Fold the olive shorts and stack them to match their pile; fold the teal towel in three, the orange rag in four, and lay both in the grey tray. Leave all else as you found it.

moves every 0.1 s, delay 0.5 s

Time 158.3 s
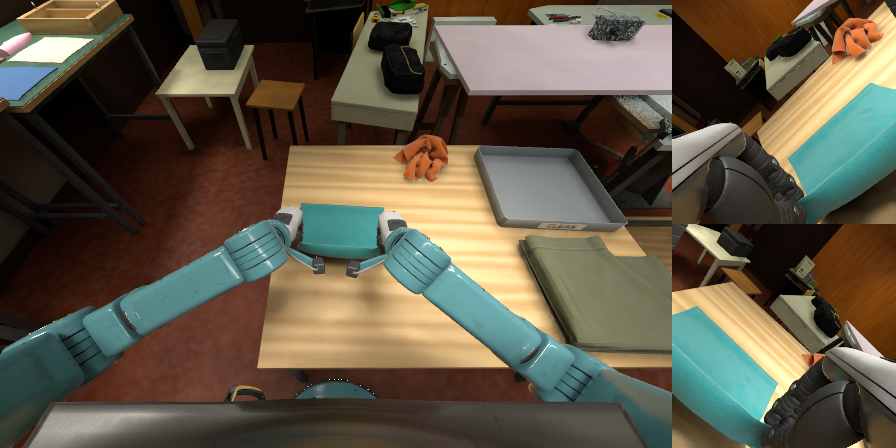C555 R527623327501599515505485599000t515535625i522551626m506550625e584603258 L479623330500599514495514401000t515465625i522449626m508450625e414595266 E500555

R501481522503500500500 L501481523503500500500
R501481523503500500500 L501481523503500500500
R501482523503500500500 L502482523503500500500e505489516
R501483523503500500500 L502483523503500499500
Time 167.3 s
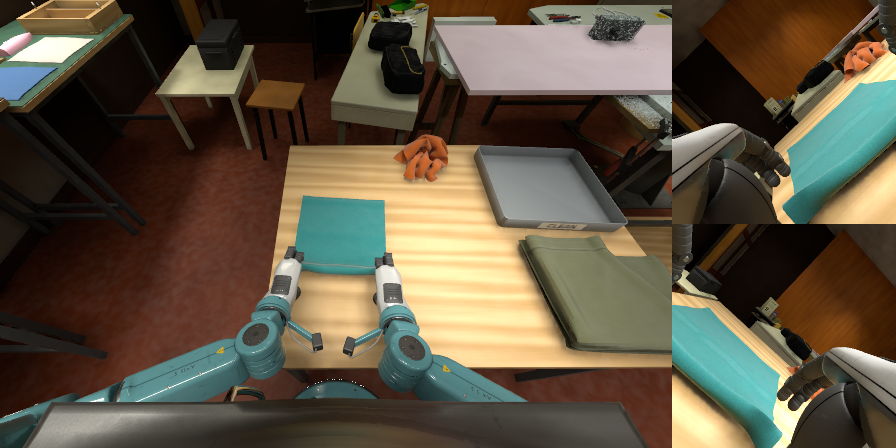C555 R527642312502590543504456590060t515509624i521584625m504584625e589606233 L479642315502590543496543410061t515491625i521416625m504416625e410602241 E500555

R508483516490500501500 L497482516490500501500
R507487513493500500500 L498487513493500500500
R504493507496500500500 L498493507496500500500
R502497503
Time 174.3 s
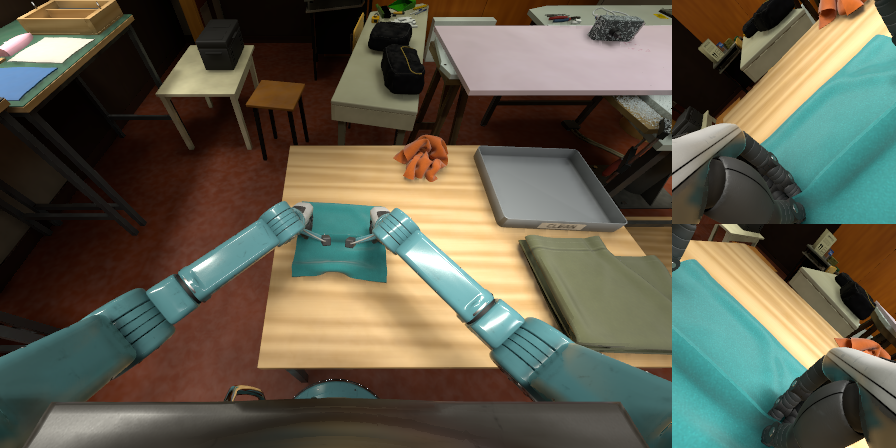C555 R528649347500600503505497600000t516538624i521553626m504552624e574602264 L481649349500600502495502400000t515462625i521447625m505447624e428597271 E500555

R500469503506500499500 L500469502506500500500
R500469504506500500500 L500469504506500500500
R500469505506500500500 L500469506506500500500
R501470506507500499500 L500470507507500500500
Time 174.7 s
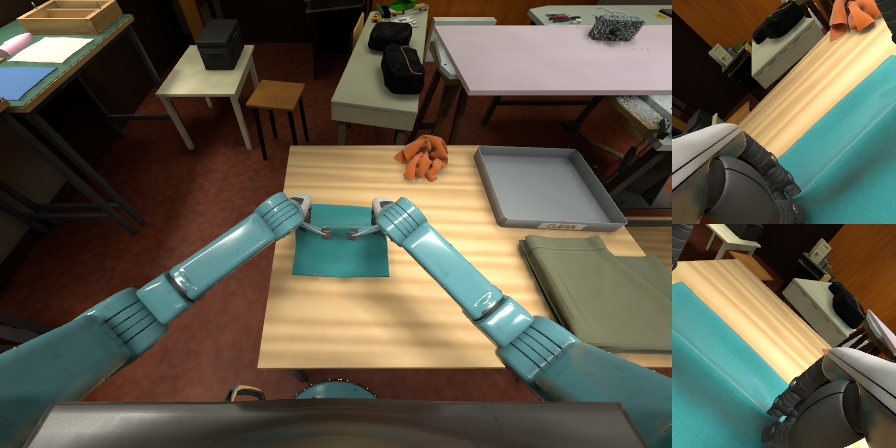C555 R528638347500600506503494600000t516538624i522553626m503552624e577601266 L481638349500600506497506400000t515462624i521447625m505447624e425595272 E500555

R500471507507500499500 L500472507507500500500
R500473508506500500500 L500473508507500499500e497493507
R500475510506500500500 L500475510507500500500
R500477512507500500500 L500477512507500500500
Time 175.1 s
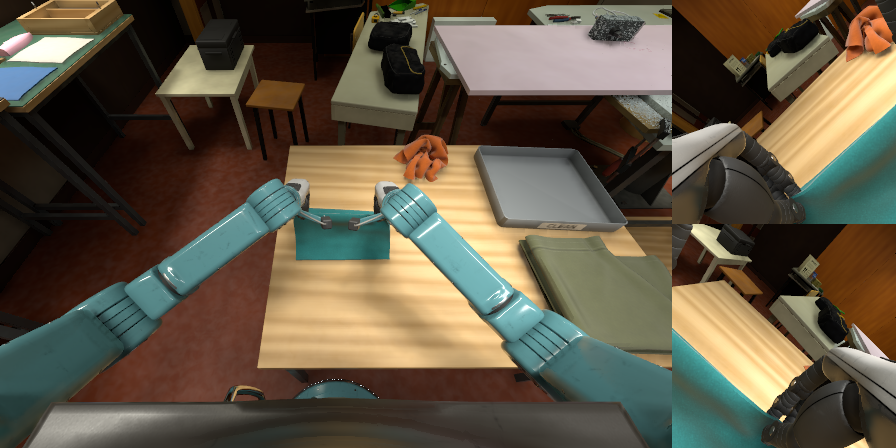C555 R528625349500599515503485599000t516538624i522554626m503552624e578600268 L481625350500599514497514401000t515462624i521446625m505447624e424594274 E500555

R500478514507500500500e501493510 L500478514506500500500
R500478516507500500500e501492512 L500478516507500499500
R500479519507500499500 L500479519507500499500
R500481522507500499500i497475488 L500481522507500500500
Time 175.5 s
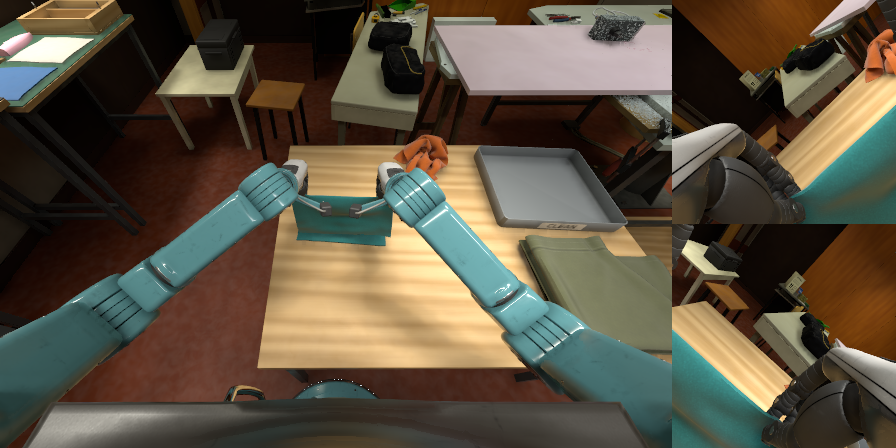C555 R528613352501597524503476597000t516539624i522554626m503552624e577598271 L481613354501597524497524403000t515462624i521446625m505447624e423591276 E500555

R500481524508500500500 L500481525507500500500
R501482526508500500500 L500482526507500500500
R501484526507500500500m501491495 L500483526507500500500
R500486525506500500500 L500486525507500500500
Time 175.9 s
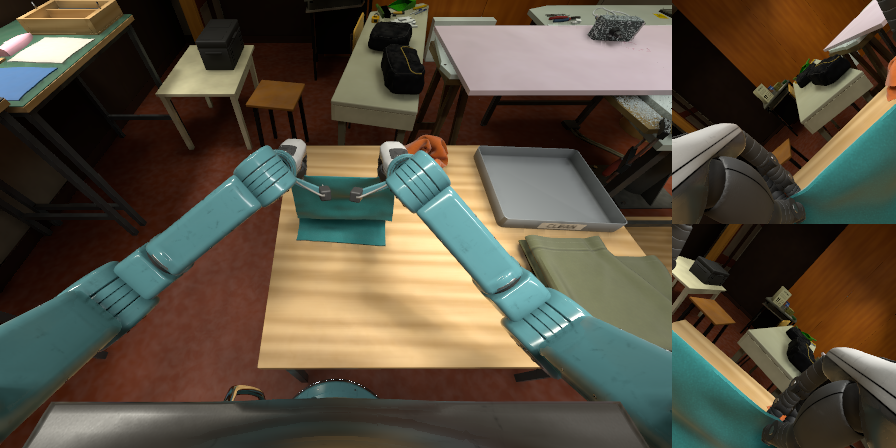C555 R528603359501594534503466594000t516539624i522554626m503552624e577595276 L481603361501594534498534406000t515462624i521446625m505447624e424589280 E500555

R500489522505500500500 L500489522506500499500
R500492518504500500500 L500492518504500499500
R500495512503500500500 L500495512503500500500
R501497506502500500500 L500498506
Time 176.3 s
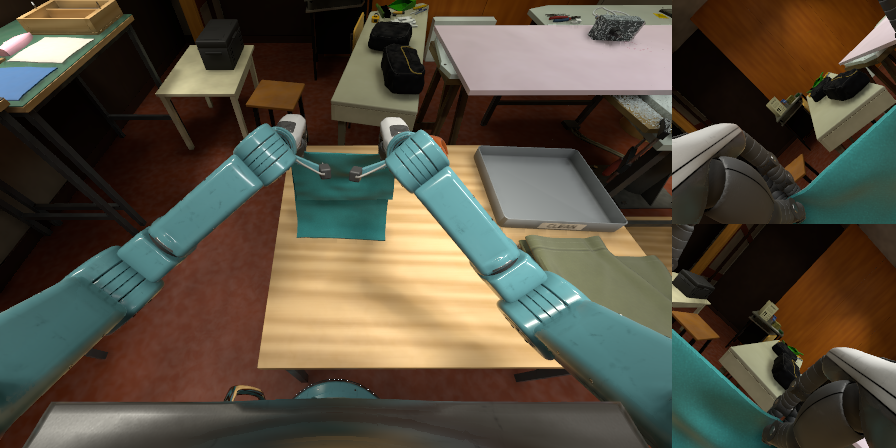C555 R528596370501590543502457590000t516539624i521554626m503552624e575591281 L480596372501591542497542409000t515462624i521446625m505447624e426585284 E500555

hold
hold
hold
hold
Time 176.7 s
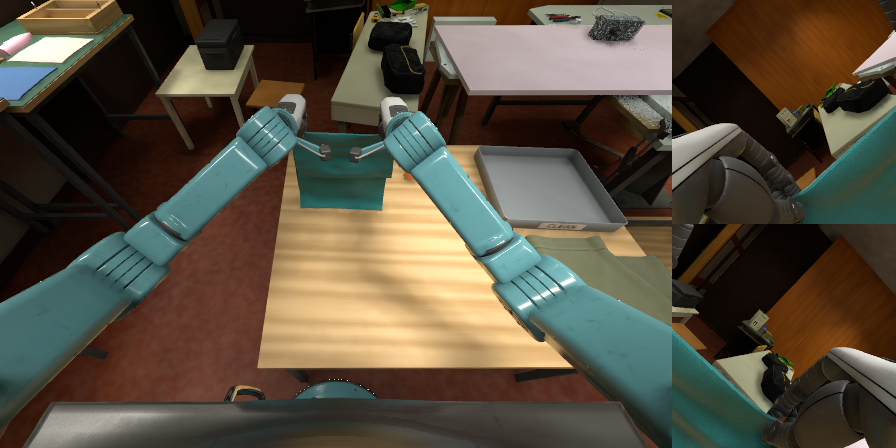C555 R528591379502587549503451587000t516539624i521554626m503552624e573588284 L480591380501587549498549413000t515462624i521446625m505447624e428582287 E500555

hold
hold
hold
R500500500
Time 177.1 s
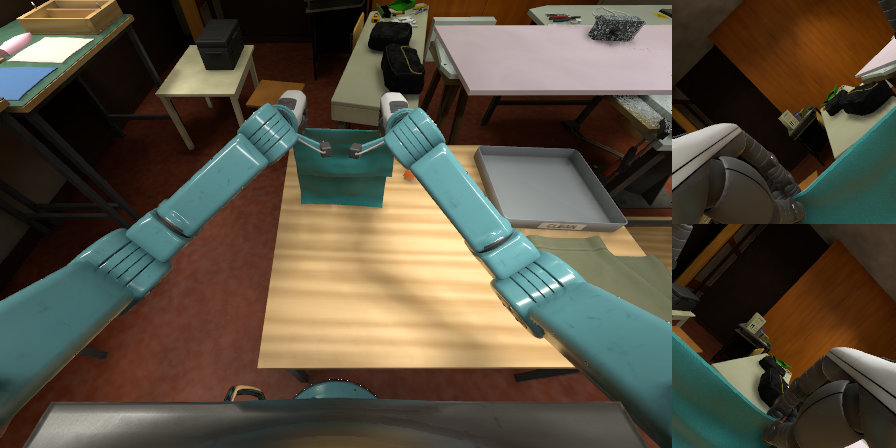C555 R528591380501587550502450587000t516539624i521554626m503552624e573588284 L481591381501587550498550413000t515462624i521446625m505447624e429582287 E500555

hold
hold
hold
hold
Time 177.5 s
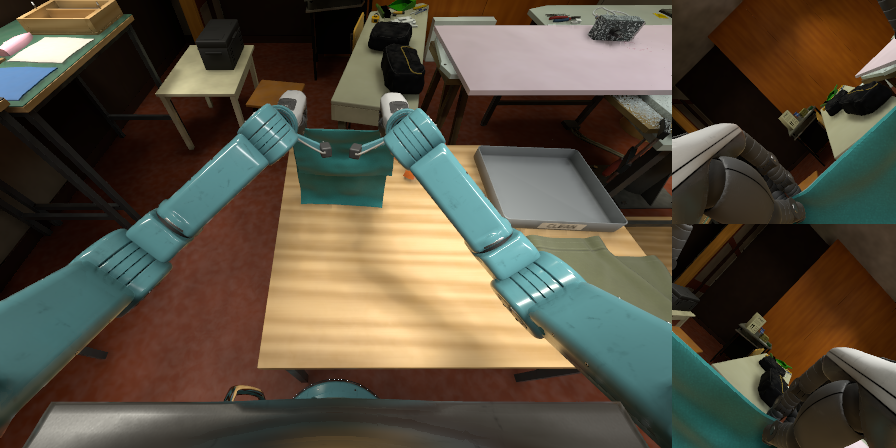C555 R528591380501587550502450587000t516539624i521554626m503552624e573588284 L481591381501587550498550413000t515462624i521446625m505447624e429582287 E500555

hold
hold
R500499500 L500498500
R500493501 L500492501e497494504
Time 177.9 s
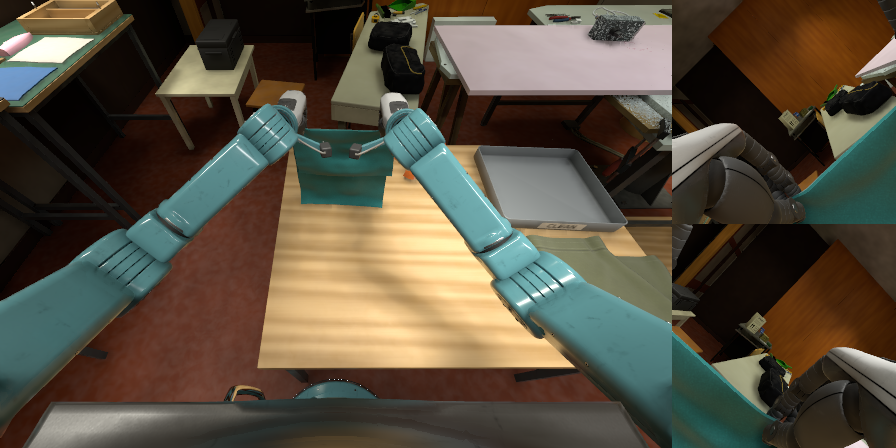C555 R528591380501587550502450587000t516539624i521554626m503552624e573588284 L480591381501587550498550413000t515462624i521446625m505447624e429582287 E500555

R500484502 L500485502
R500475503e501488511 L500476503
R500470504e505482515 L500471504
R500471504e507479516 L500470504
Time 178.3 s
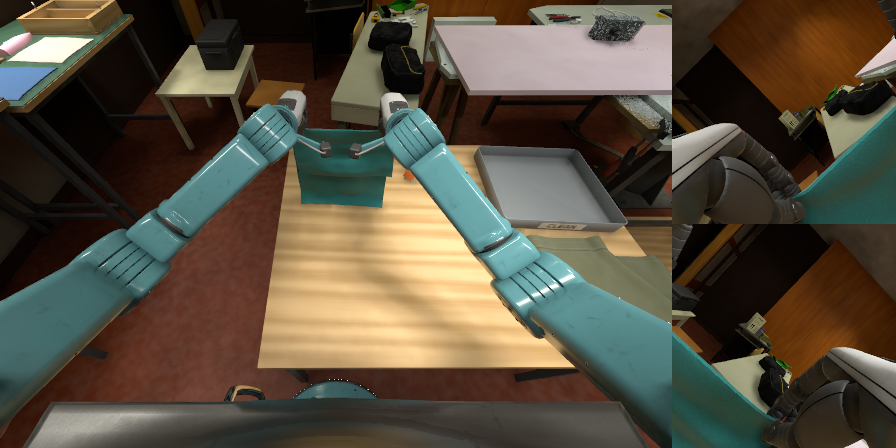C555 R528591380501587550502450587000t516539624i521554626m503552624e573588284 L480591381501587550498550413000t515462624i521446625m505447624e429582287 E500555

R500475503e505483514 L500474503
R500480502e501488509 L500480503
R500485502 L500486502
R500491501 L500492501
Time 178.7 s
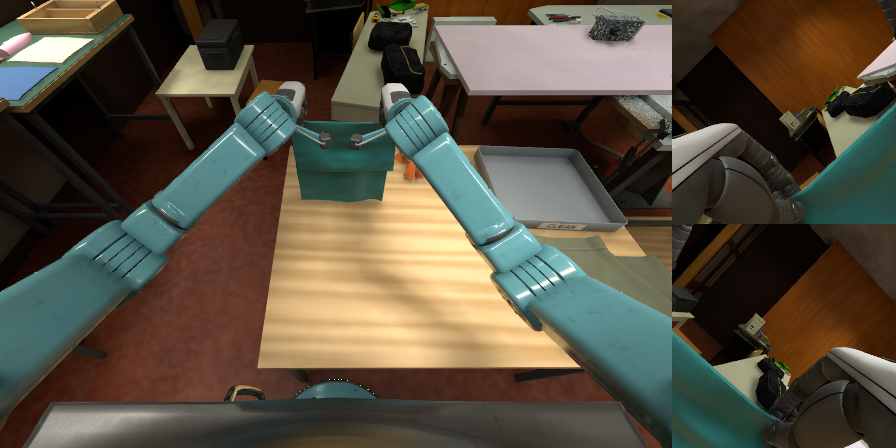C555 R528583381501587550502450587000t516539624i521554626m503552624e574584289 L480583382501587550498550413000t515462624i521446625m505447624e428577291 E500555

L500497500
hold
hold
hold
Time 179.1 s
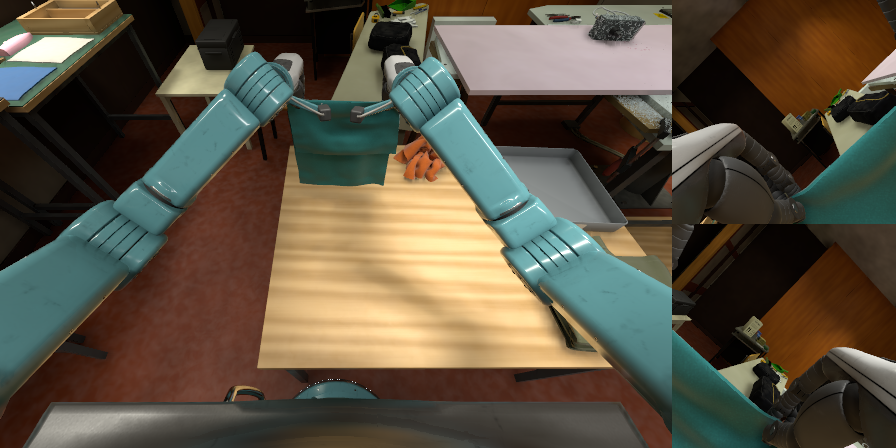C555 R528573382502587550503450587000t516539624i521554626m503552624e574578293 L480573384501587550498550413000t515462624i521446625m505447624e429573294 E500555

R500500500 B500496500
B501490500
B501482500
B501474500
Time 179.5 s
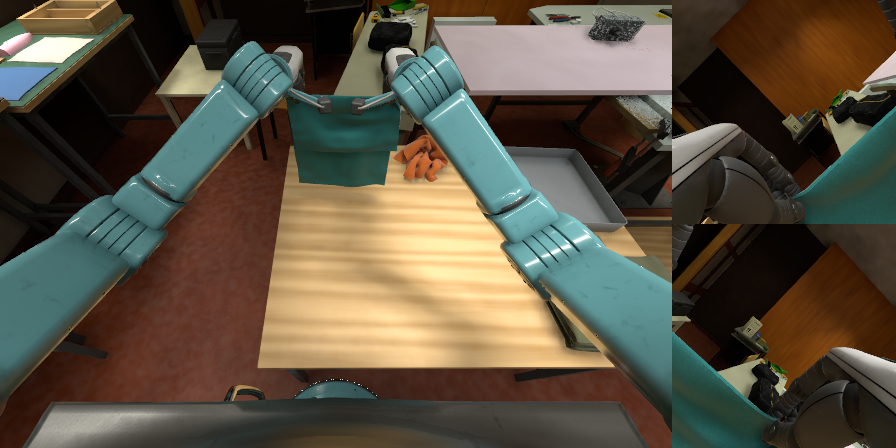C555 R528572382501587550502450587000t516539624i521554626m503552624e574578293 L480572384501587550498550413000t515462624i521446625m505447624e429573294 E500555

B501467500
B501461500
B501455500
B502450500
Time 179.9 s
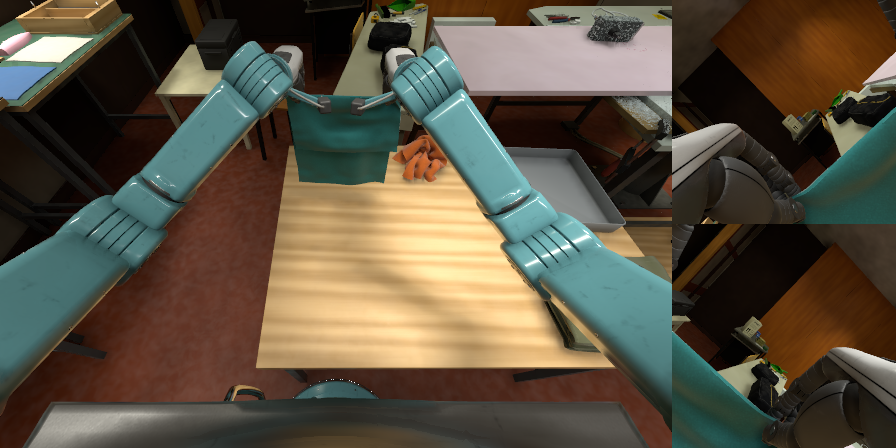C555 R528572382502587550502450587000t516539624i521554626m503552624e576578294 L481572384501587550498550413000t515462624i521446625m505447624e431573294 E500555

B502445499
B502440499
B502436500
B502434500
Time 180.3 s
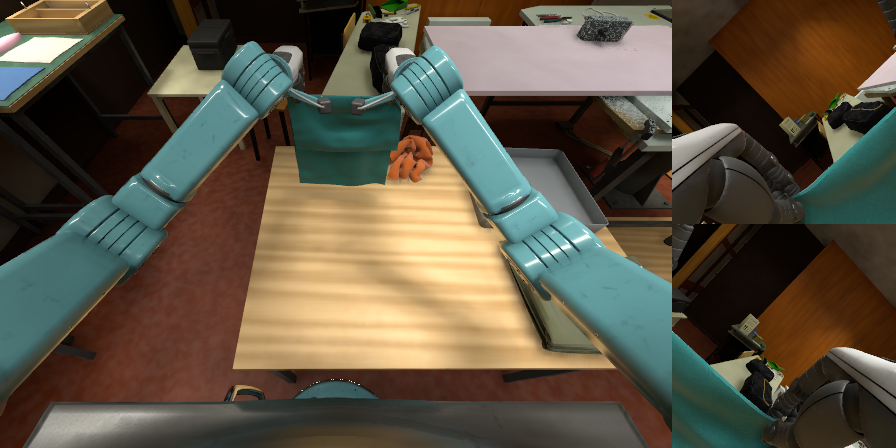C555 R528572382502587550502450587000t516539624i521554626m503552624e577578294 L481572384501587550498550413000t515462624i521446625m505447624e432573294 E500555

B502431500
B503429500
B503429500
B503429499
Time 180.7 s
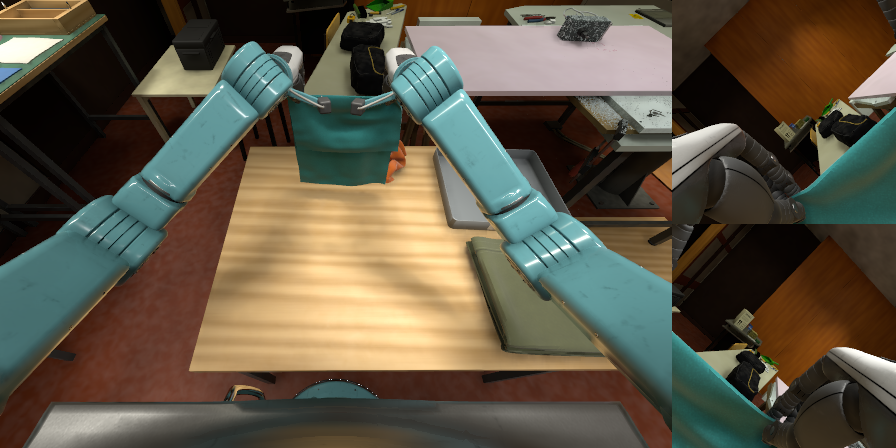C555 R528572382502587550502450587000t516539624i521554626m503552624e578578294 L481572384501587550498550413000t515462624i521446625m505447624e433573294 E500555

B502429499
B502430500
B502432500
B502435500
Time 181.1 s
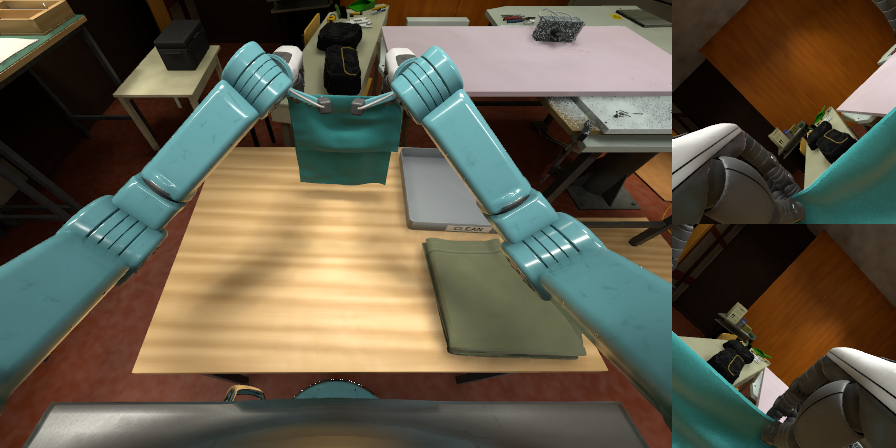C555 R527572382501587550502450587000t516539624i521554626m503552624e574578293 L480572384501587550498550413000t515462624i521446625m505447624e429573294 E500555

B502438500
B502443500
B502448499
B502453499
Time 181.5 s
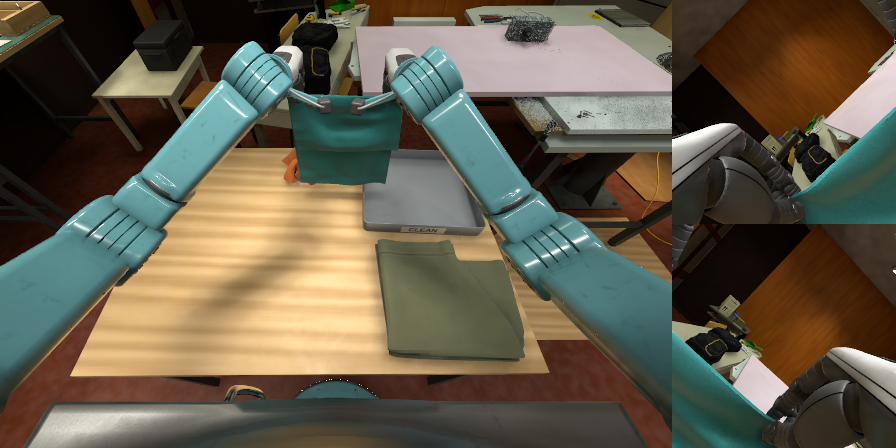C555 R527572382501587550502450587000t516539624i521554626m503552624e574578293 L480572384501587550498550413000t515462624i521446625m505447624e429573294 E500555

B502458500
B501464500
B501471500
B501479500
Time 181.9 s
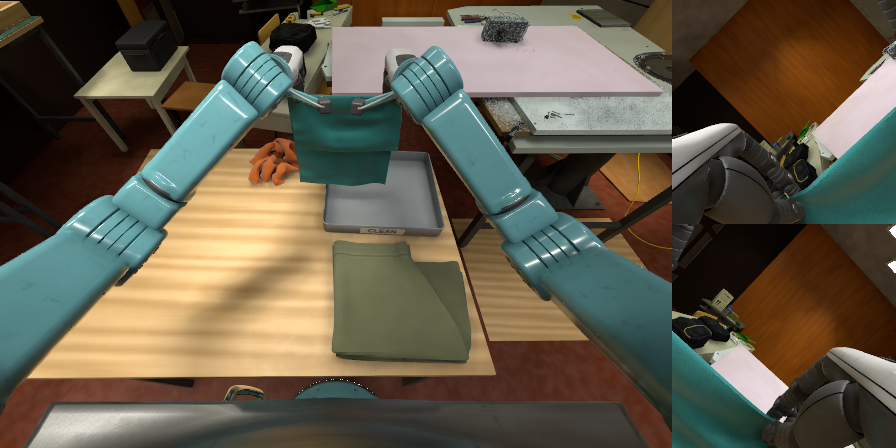C555 R527572382501587550502450587000t516539624i521554626m503552624e574578293 L480572384501587550498550413000t515462624i521446625m505447624e429573294 E500555

B500486500
B500493500
hold
hold
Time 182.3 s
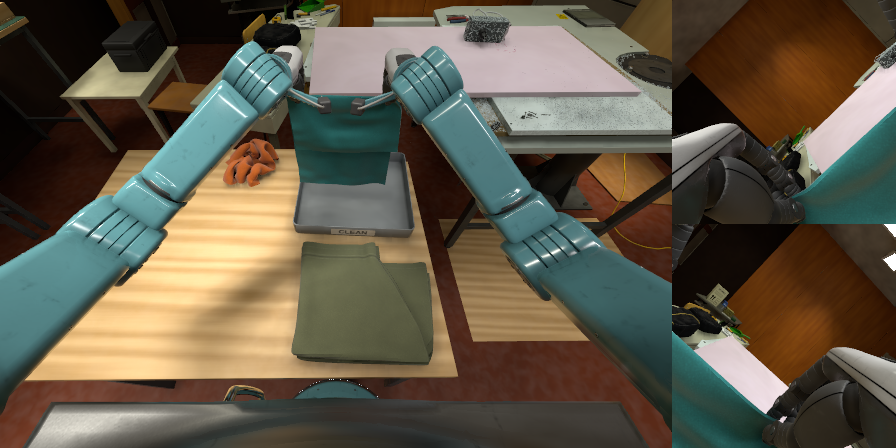C555 R527572382501587550502450587000t516539624i521554626m503552624e575578293 L480572384501587550498550413000t515462624i521446625m505447624e430573294 E500555

hold
hold
hold
hold
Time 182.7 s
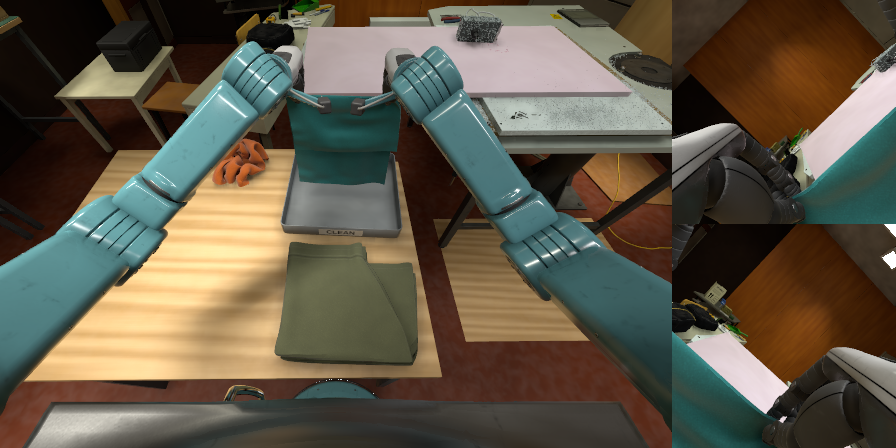C555 R527572382501587550502450587000t516539624i521554626m503552624e574578294 L480572384501587550498550413000t515462624i521446625m505447624e429573294 E500555

hold
hold
hold
hold
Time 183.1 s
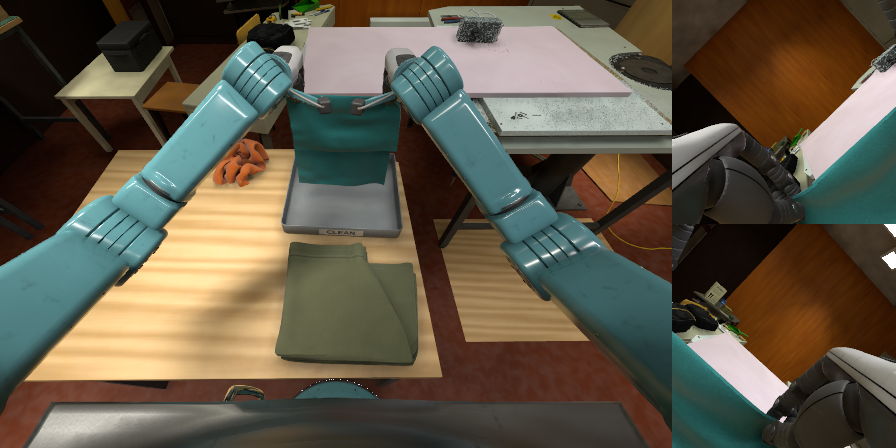C555 R527572382501587550502450587000t516539624i521554626m503552624e574578293 L480572384501587550498550413000t515462624i521446625m505447624e429573294 E500555

hold
hold
hold
hold
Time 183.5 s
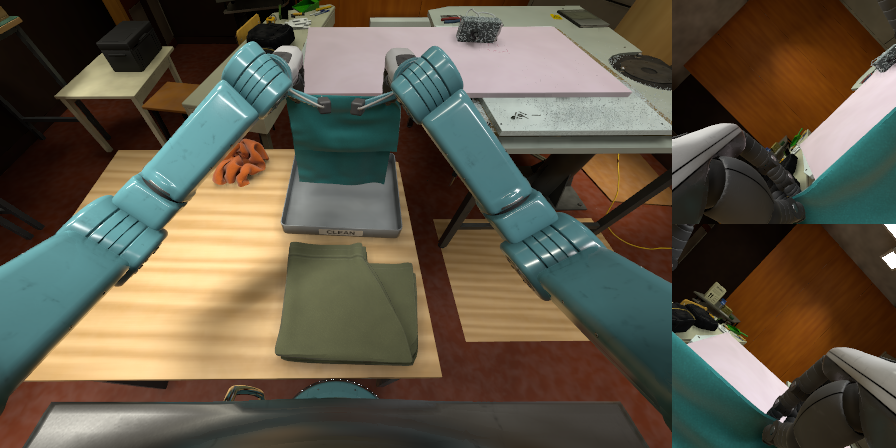C555 R527572382501587550502450587000t516539624i521554626m503552624e574578293 L480572384501587550498550413000t515462624i521446625m505447624e429573294 E500555

hold
R500499500 L500499500
Re500502502 Le500502502
Re500504504 Le500504504
Re500507505 Le500507505
R500498500e499508507 L500499500e500508506
Re499509508 Le500509508
Re499510510 L500498500e501510509
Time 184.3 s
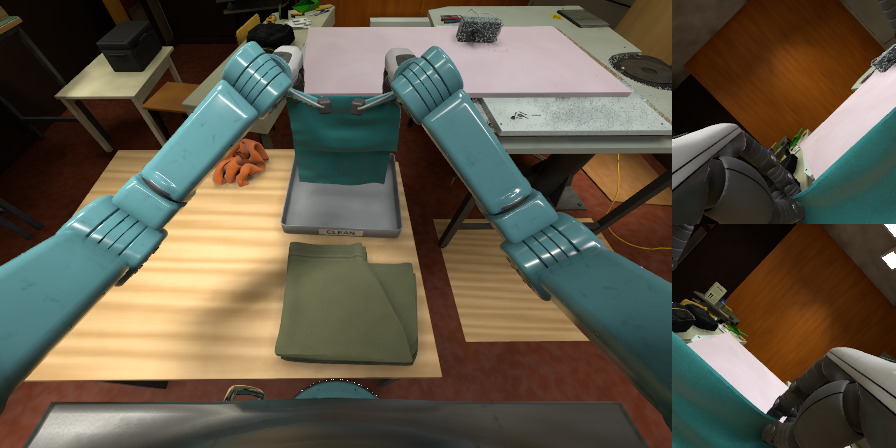C555 R527572382501587550502450587000t516539624i521554626m503552624e574578294 L480572384501587550498550413000t515462624i521446625m505447624e429573294 E500555

Re499511511 Le501511510
Re498512512 Le501512511
Re497512513 Le502512512
Re497512513 Le502512512
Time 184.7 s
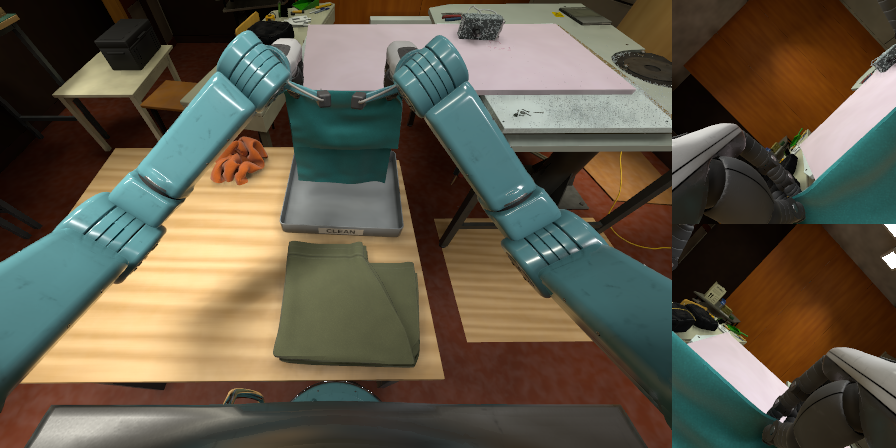C555 R528566380501587550502450587000t516539624i521554626m503552624e574576294 L481566382501587550498550413000t515462624i521446625m505447624e429571295 E500555

Re497512513 Le502512512
Re497511513 Le502512512
Re497511513 Le503511512
Re497510513 Le503511512
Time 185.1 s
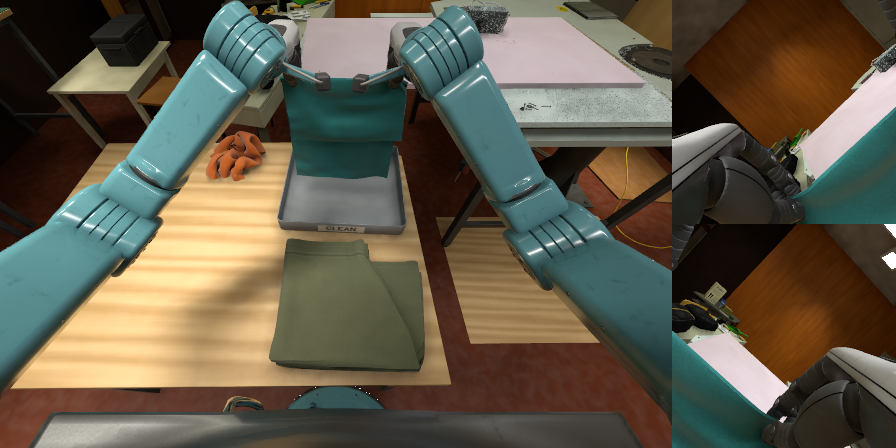C555 R527559377501587550502450587000t516539624i521554626m503552624e573573296 L481559379501587550498550413000t515462624i521446625m505447624e430569296 E500555

Re497510513 L500500500e503511512
R500500500e497510514 Le503510512
Re497509513 L500500500e502509512
Re497507510 Le502507510
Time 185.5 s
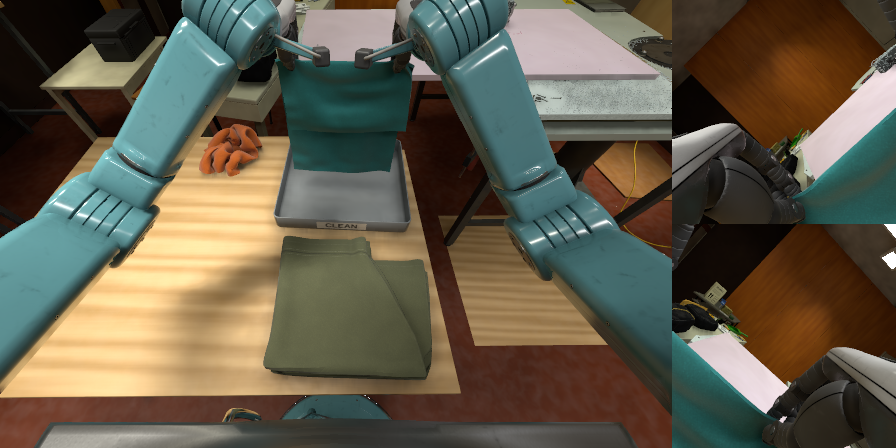C555 R528550373501587550502450587000t516539624i521554626m503552624e572569298 L481550375501587550498550413000t515462624i521446625m505447624e431564297 E500555

R500500500e498505507 L500500500e502505507
Re499504505 L500501500e501504505
R500501500 Le501503503
hold
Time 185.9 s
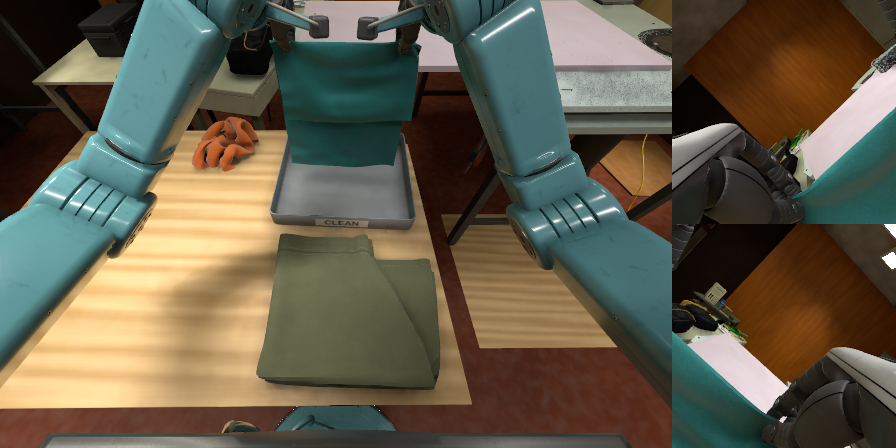C555 R528541369501587550502450587000t516539624i521554626m503552624e570564299 L481541371501587550498550413000t515462624i521446625m505447624e432560298 E500555

hold
hold
hold
hold
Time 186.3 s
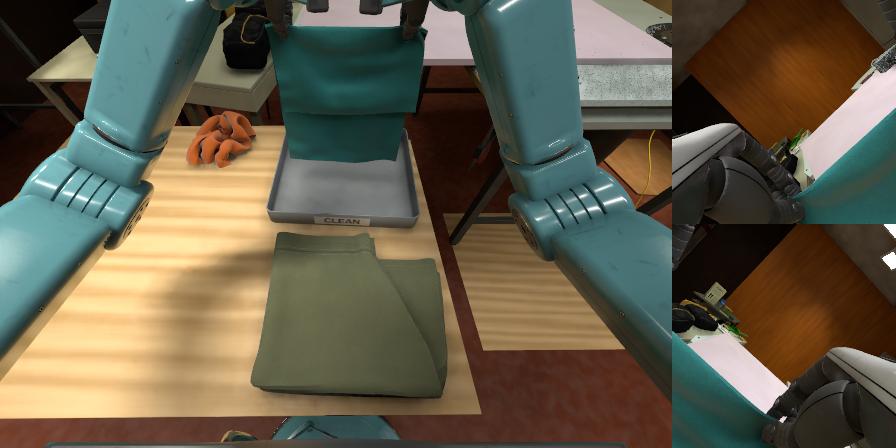C555 R528536366501587550502450587000t516539624i521554626m503552624e570561299 L481536368501587550498550413000t515462624i521446625m505447624e433557298 E500555

hold
hold
hold
hold
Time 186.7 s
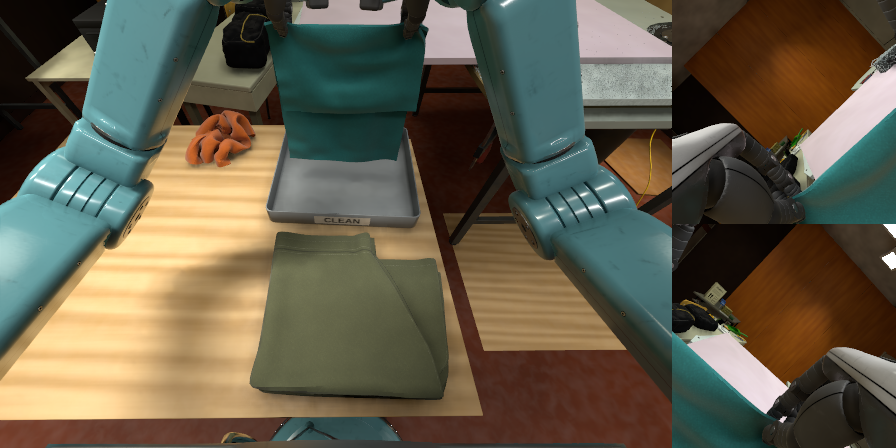C555 R528536366501587550502450587000t516539624i521554626m503552624e570561299 L481536368501587550498550413000t515462624i521446625m505447624e433557298 E500555

R501505499 L501505499
R502512499e510505497 L502512498e493504498
R503518499e515506496 L502518499e488505497
R503521499e513509494 L501521499e489508496
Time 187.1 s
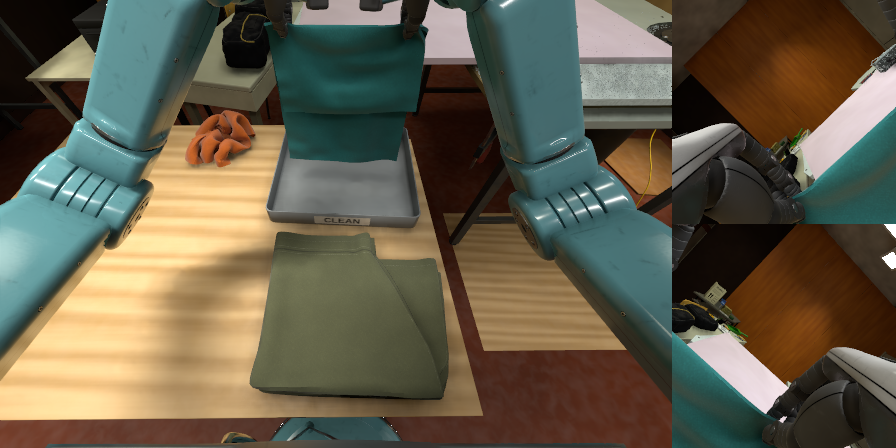C555 R528536366501587550502450587000t516539624i521554626m503552624e570561299 L481536368501587550498550413000t515462624i521446625m505447624e433557298 E500555

R501521500 L501522499500501499500
R501521501 L501520501
R501520506 L500520506
R501519511 L500519511
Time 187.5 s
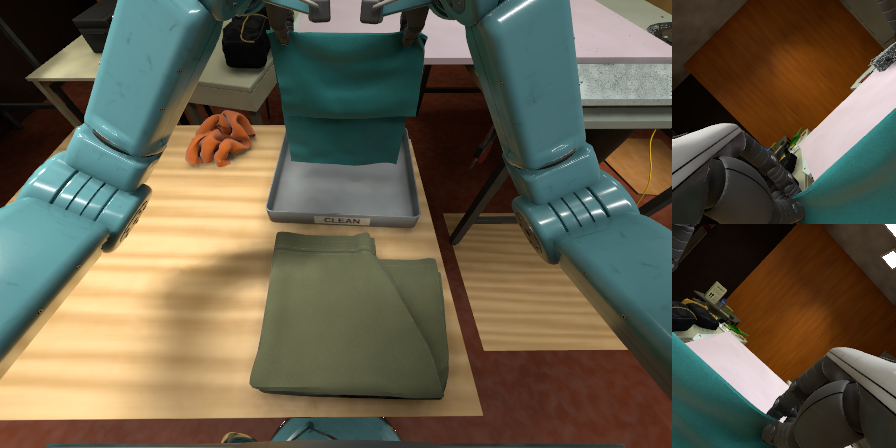C555 R528540366502587550503450587000t516539624i521554626m503552624e573563298 L481540368501587550498550413000t515462624i521446625m505447624e430558297 E500555

R500517515 L500517515
R500515517 L500516517
R500515517 L500515517501500500500
R500515517 L500514517
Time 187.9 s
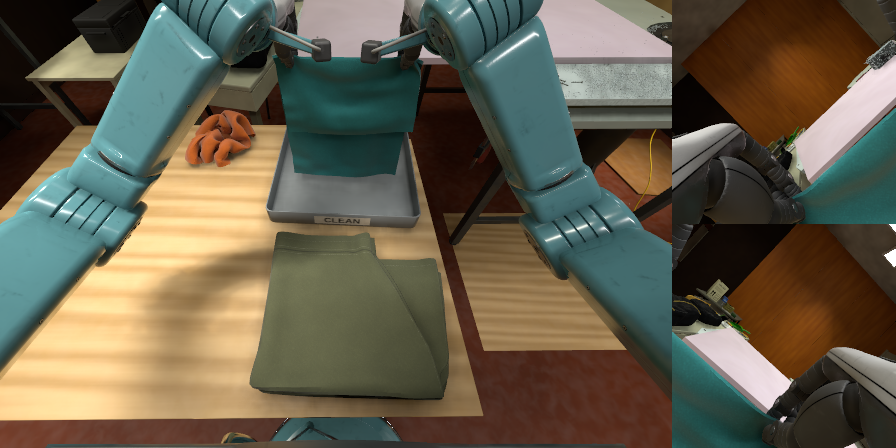C555 R529549367501587550502450587000t516539624i521554626m503552624e576568295 L482549368502587550497550413000t515462624i521446625m505447624e428563295 E500555

R500514518501500500500 L500514518
R500513518 L500514518501500500500
R500513518501500500500 L500513518
R500512519 L500512518
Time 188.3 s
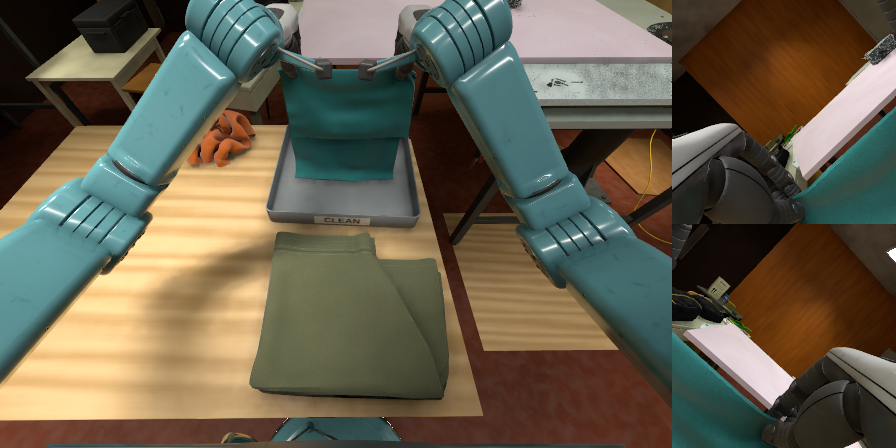C555 R529556373502587550502450587000t516539624i521554626m503552624e575570294 L482556375502587550497550413000t515462624i521446625m505447624e429565294 E500555

R500512519501500500500 L500512519501500500500
R500512519 L500513519
R501512518501500500500 L500512518
R501512518e497497502 L500512518501500500500
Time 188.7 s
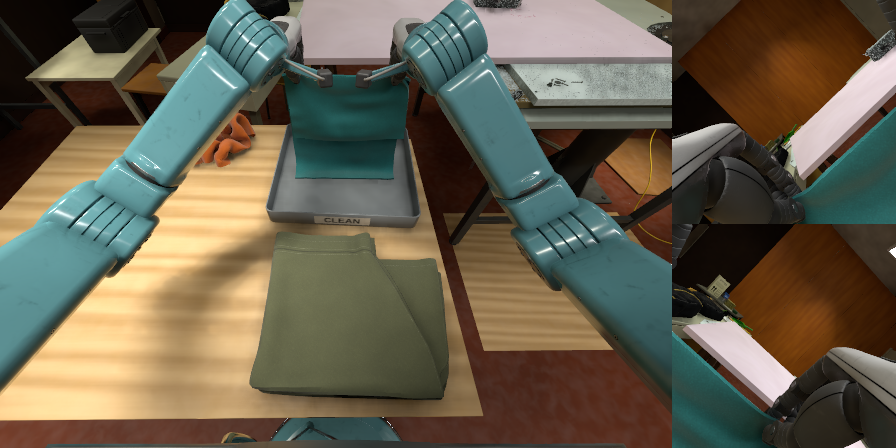C555 R529562381502586550502450586000t516539624i521554626m503552624e574571294 L482562383502586550497551414000t515462624i521446625m505447624e431566294 E500555

R500513518502500500500e497496503 L499512518502500500500
R500513518 L500513519
R500512518 L500513519
R500512518501500500500 L500512518501500500500
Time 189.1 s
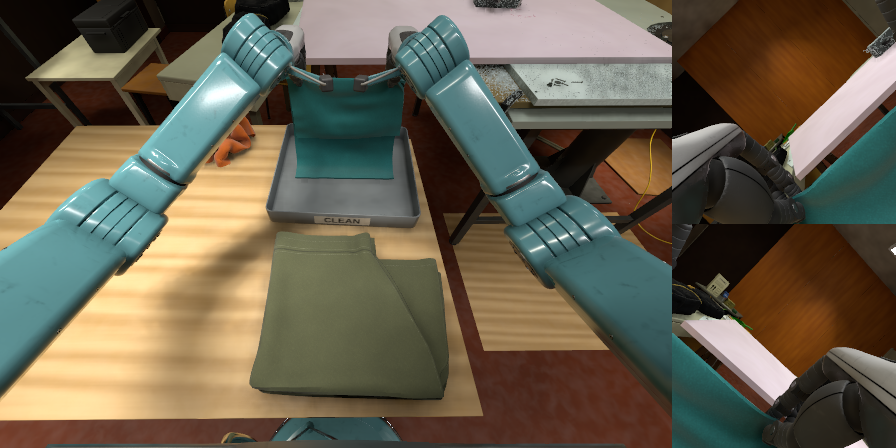C555 R529567389502586551503449586000t516539624i521554626m503552624e571570295 L482567391502586551497551414000t515462624i521446625m505447624e434565295 E500555

R500513518 L500512518502500500500
R500512518502500500500 L500512518
R500510517 L500511516
R500509514 L500509514501500500500
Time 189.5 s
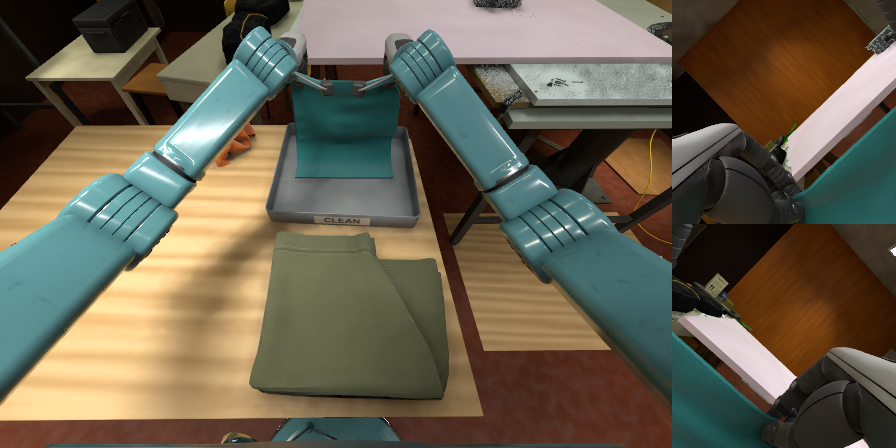C555 R529572397502585552503448585000t516539624i521554626m503552624e569568296 L481572399502585552497552415000t515462624i521446625m505447624e438564296 E500555

R500507511501500500500 L499507511
R501506508 L500506508501500500500
L500502505
R500501501
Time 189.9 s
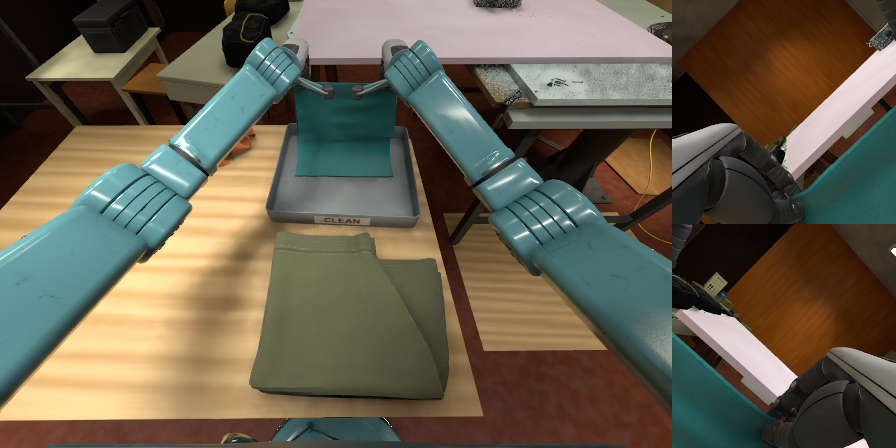C555 R528577405502584553503446584000t516539624i521554626m503552624e565566297 L481577406502585553497553415000t515462624i521446625m505447624e444561297 E500555

hold
L499501500
hold
hold
